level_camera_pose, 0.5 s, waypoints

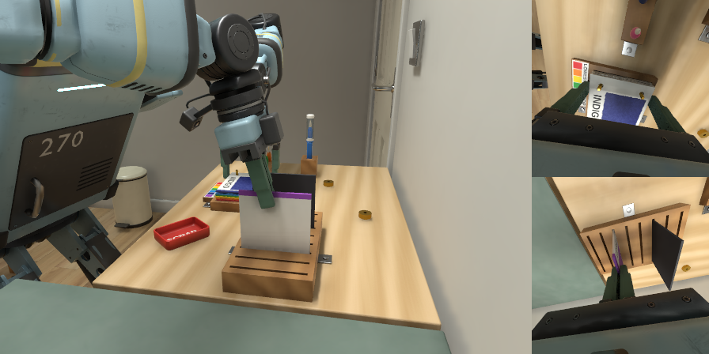R -2 201 486, 26 97 -4, 20 -2 98, 2. L -40 271 796, 0 100 -1, 98 0 -21, 103. Base. Camera 320, -1 33 94, 100 2 0
R500550371526597496520498598002 L490568449500600499598500479103 B500500500

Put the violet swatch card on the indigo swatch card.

R498537372526597497520498598000 L490568449500600499598500479110 B499500500
